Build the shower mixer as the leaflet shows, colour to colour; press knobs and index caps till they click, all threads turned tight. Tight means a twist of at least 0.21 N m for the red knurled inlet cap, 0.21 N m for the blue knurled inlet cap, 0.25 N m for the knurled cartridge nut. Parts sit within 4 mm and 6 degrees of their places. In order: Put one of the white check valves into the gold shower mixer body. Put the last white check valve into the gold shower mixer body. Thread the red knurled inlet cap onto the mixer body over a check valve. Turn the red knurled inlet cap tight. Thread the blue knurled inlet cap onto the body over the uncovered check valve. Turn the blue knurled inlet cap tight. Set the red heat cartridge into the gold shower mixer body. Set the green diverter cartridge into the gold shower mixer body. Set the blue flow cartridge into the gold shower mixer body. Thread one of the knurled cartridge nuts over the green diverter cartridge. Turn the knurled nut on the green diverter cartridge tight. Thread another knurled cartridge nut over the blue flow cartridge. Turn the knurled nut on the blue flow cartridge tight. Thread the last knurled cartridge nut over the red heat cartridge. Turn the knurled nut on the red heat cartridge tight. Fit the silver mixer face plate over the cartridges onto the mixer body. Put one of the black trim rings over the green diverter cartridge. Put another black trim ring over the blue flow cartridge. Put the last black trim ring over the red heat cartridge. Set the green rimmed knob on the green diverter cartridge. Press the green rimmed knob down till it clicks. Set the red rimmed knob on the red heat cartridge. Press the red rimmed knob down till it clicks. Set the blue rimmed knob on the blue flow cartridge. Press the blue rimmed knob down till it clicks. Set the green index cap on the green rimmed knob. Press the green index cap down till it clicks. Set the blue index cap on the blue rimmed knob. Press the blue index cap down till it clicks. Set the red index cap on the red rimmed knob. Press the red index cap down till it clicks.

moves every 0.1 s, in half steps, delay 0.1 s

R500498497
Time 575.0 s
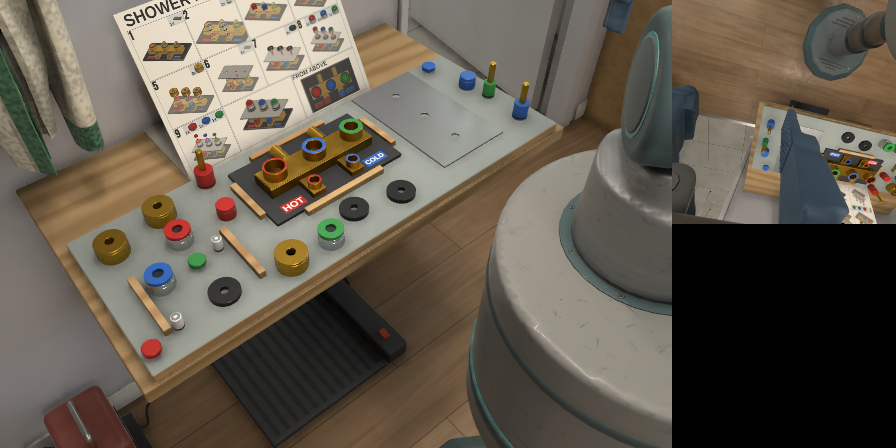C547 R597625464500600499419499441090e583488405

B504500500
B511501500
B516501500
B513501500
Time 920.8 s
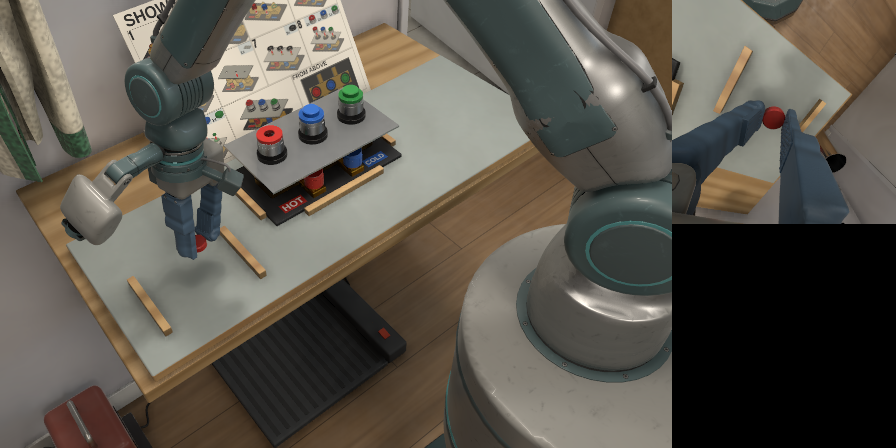C547 R443667397492599487450484415025e507532382

R555462592500430497500
R555462592501432499500
R556462593501432499500
R556460593501432499500
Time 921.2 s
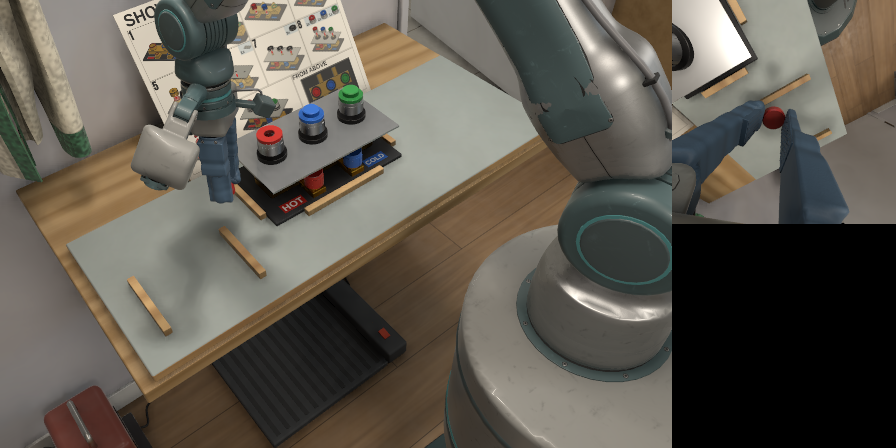C547 R454659416499599483496483402025e513530390

R555462594500432497500
R553464593500434497500
R548474584500442497500
R540484567501452499500
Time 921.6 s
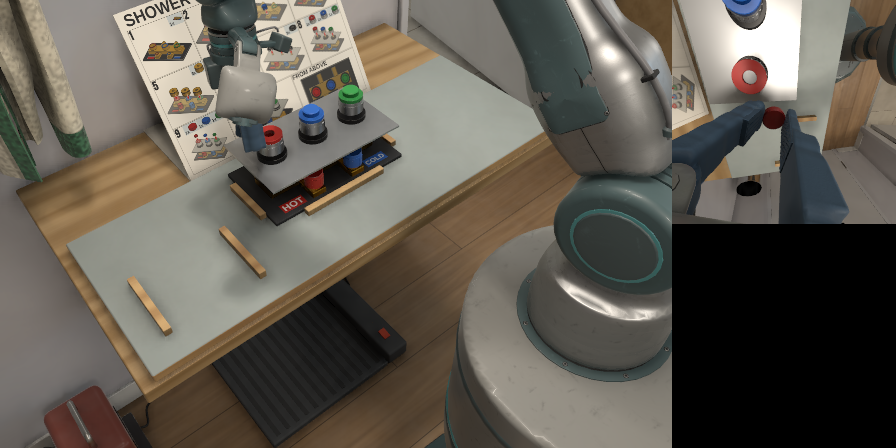C547 R464652435507598483541482411025e518531398

R525500540501470499500
R511510517501486499500
R503512503
hold
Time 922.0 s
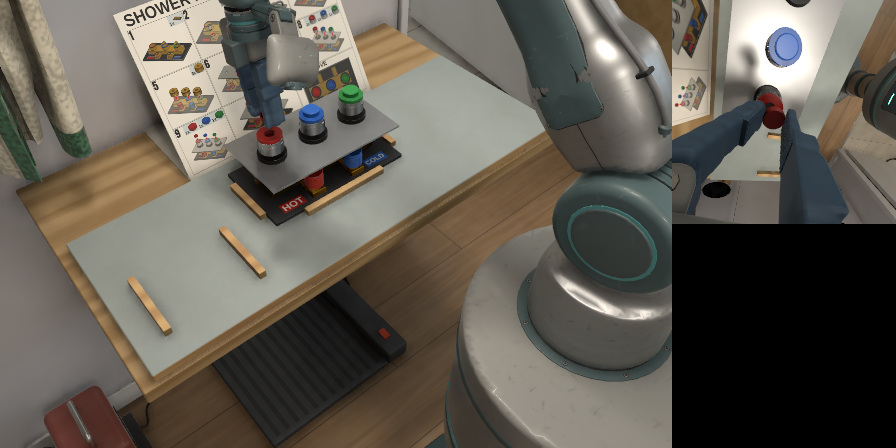C547 R469652445511598485561481423025e519533402

hold
R501498499
hold
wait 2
R500508500
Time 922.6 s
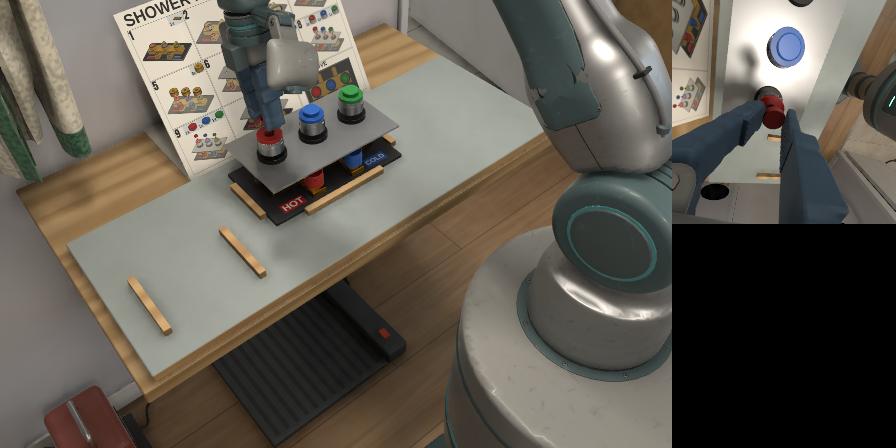C547 R469652445511598486561482423025e519533402

R499520499
R499524499
R499520499
R501514499501500501500
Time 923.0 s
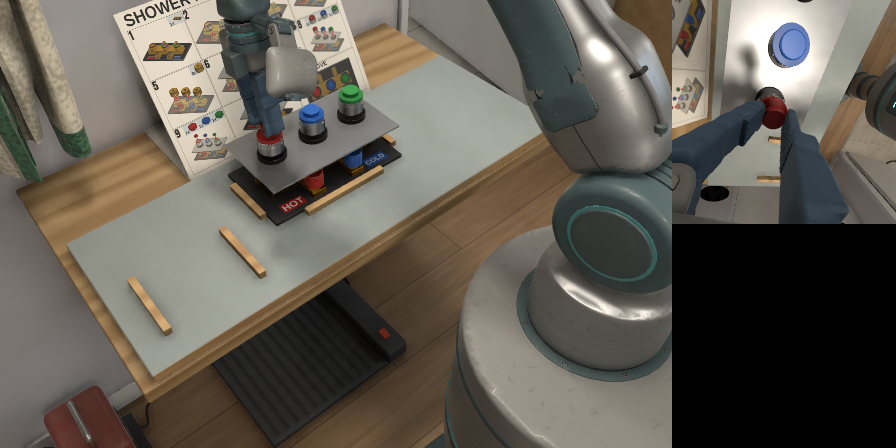C547 R469655445512598486561482423025e517535403

R501510499
hold
hold
R501500499500500500510
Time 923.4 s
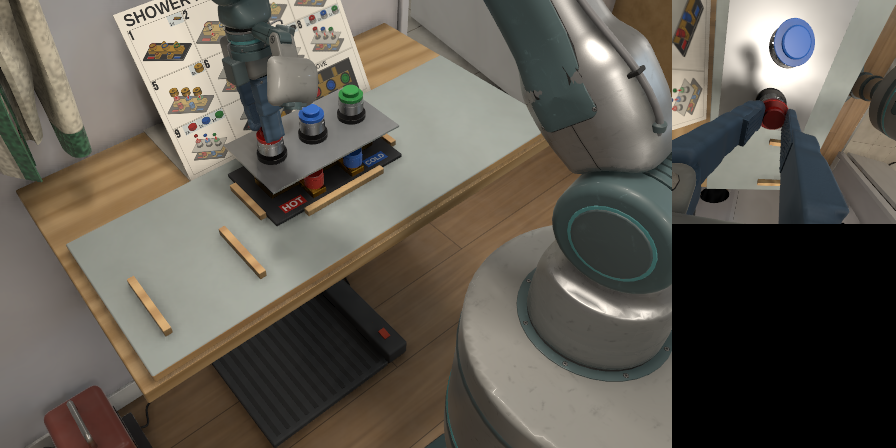C547 R468658445511598486561482423025e517535404

R501500499500500500508
hold
hold
hold
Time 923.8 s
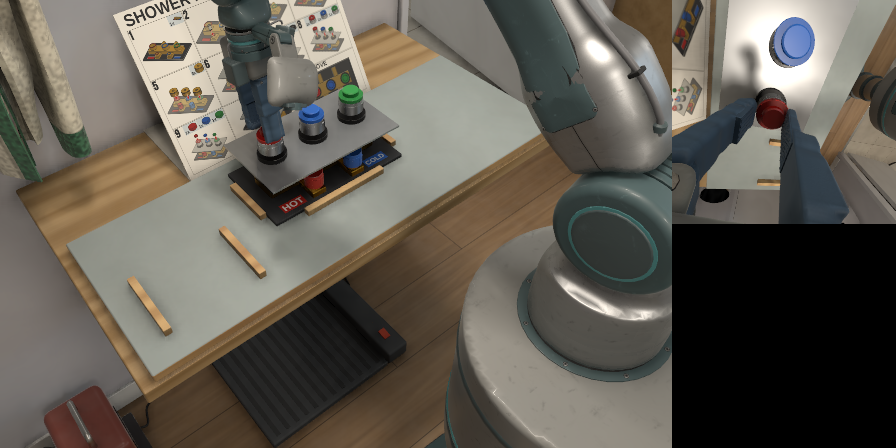C547 R468658445511598486561482423035e517535404

hold
R504500499
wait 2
R504482496
R504466496
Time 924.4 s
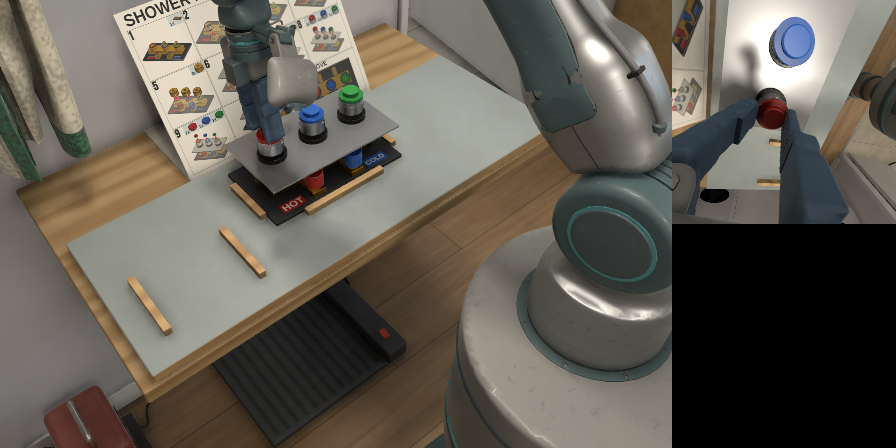C547 R469657445511598486561482423034e517535403

R501464501
R497480508
R490494515
R487502518
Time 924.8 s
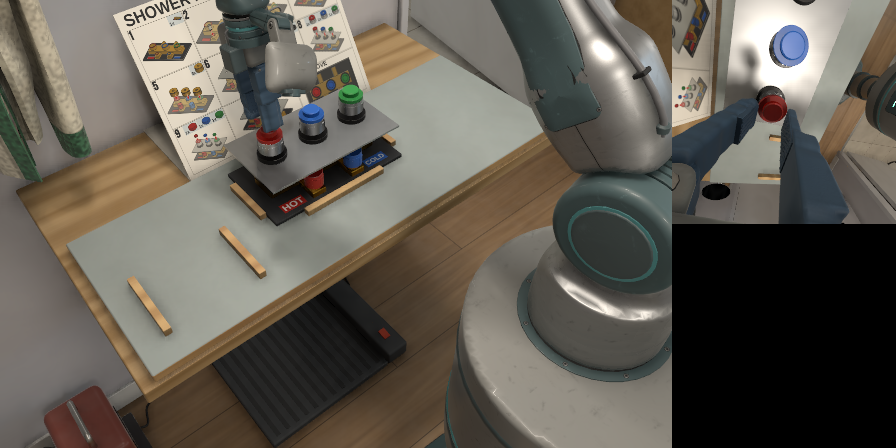C547 R468653446511598486561482423033e518533402

R491510514
R498518507
R501520501500500500500
R501522499
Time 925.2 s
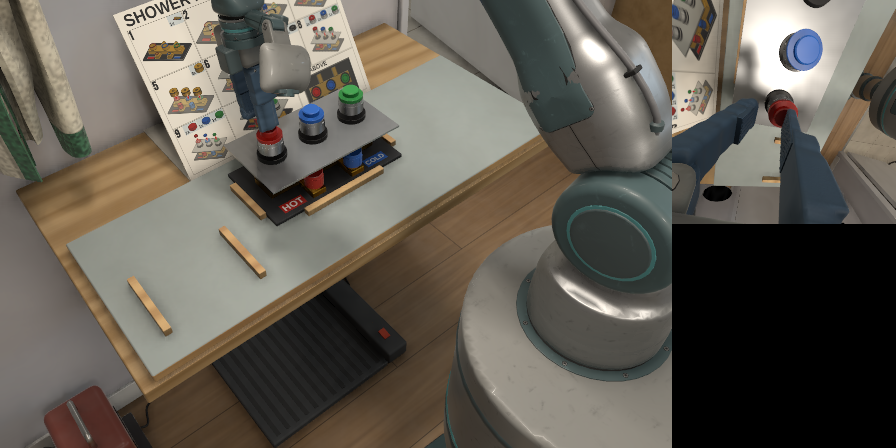C547 R466655448511598486561482423034e516536405

R501526499
R501534499
R501534499
hold
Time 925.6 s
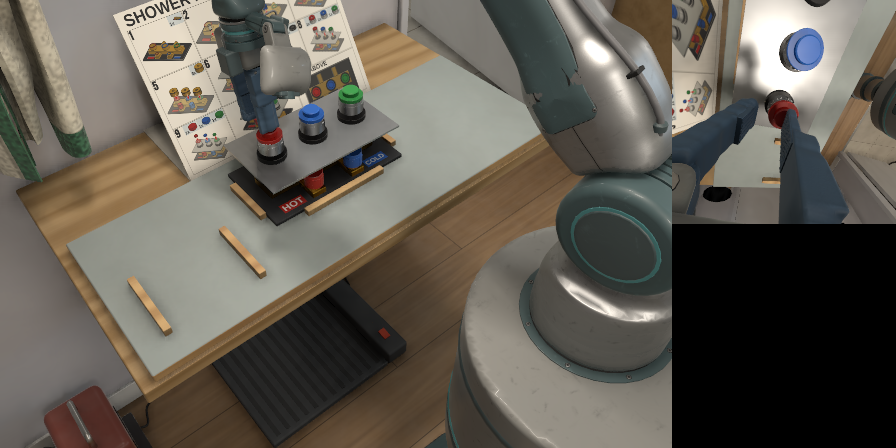C547 R466656448511598486561482423034e515538406

hold
R501518499
R501496499
R504458496
R510418487501500501527
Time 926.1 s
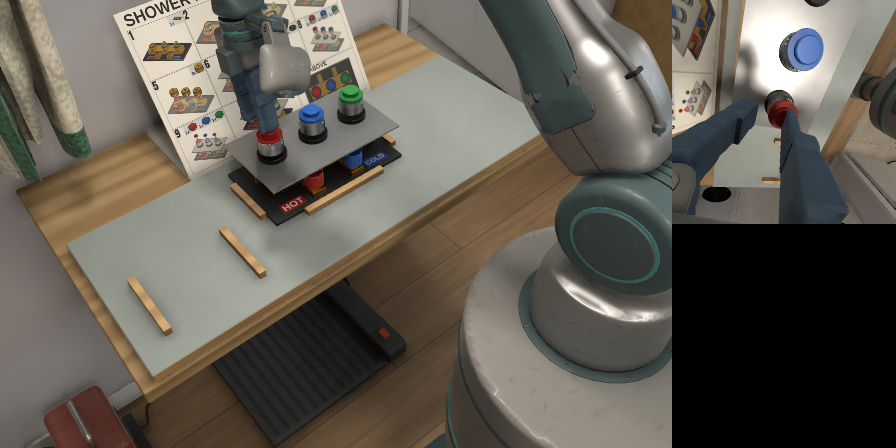C547 R466656448512598485561481423033e515537405

R530398462
R546410441
R554432429
R552452430
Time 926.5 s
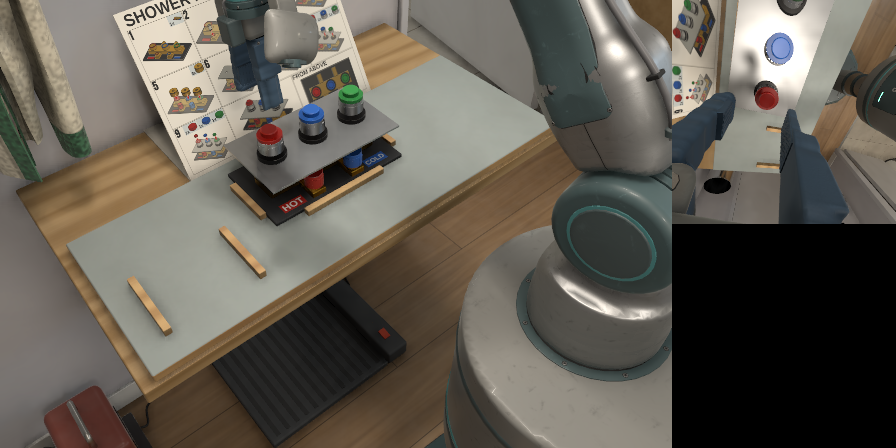C547 R471639442511598486561483423060e524527396

R542468446
R529480467
R514490483
R506494492
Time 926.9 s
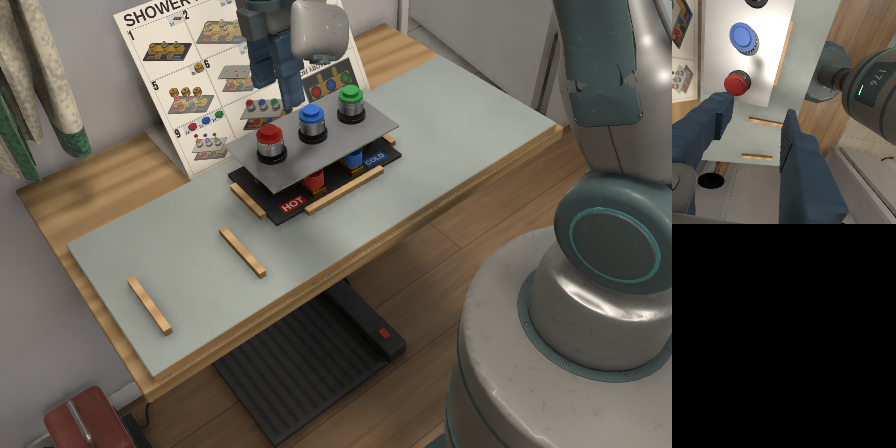C547 R479632431511599487561483423060e533519387

hold
hold
hold
hold
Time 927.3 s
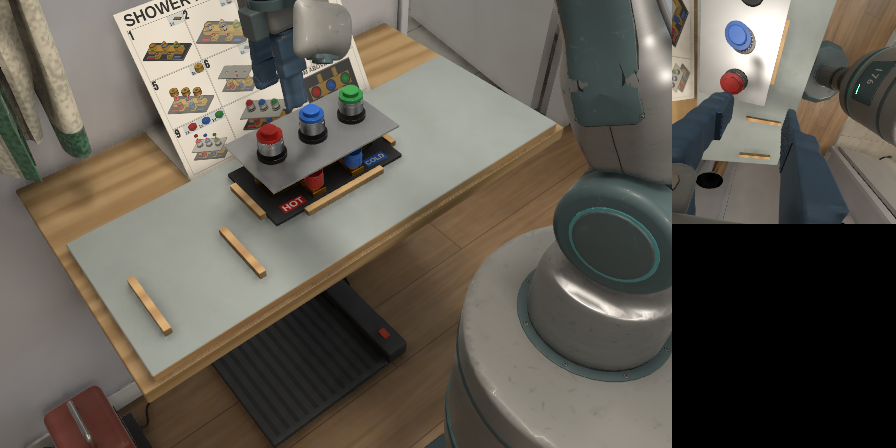C547 R480632431511598486561482423060e534518386

hold
hold
hold
hold
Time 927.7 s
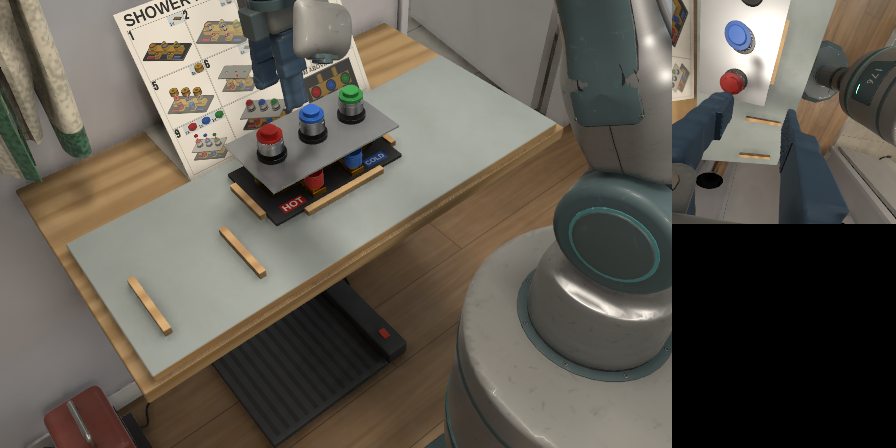C547 R480632431511598486561482423060e534518386

hold
hold
hold
hold
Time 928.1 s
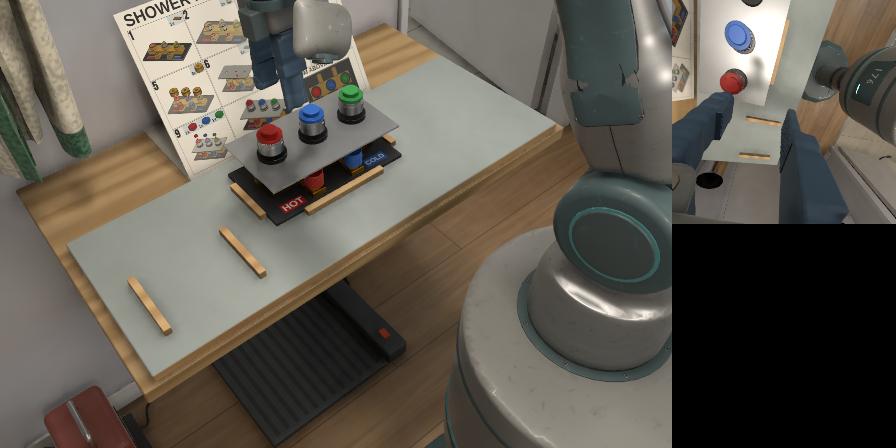C547 R480632431511598486561482423060e534518386

done
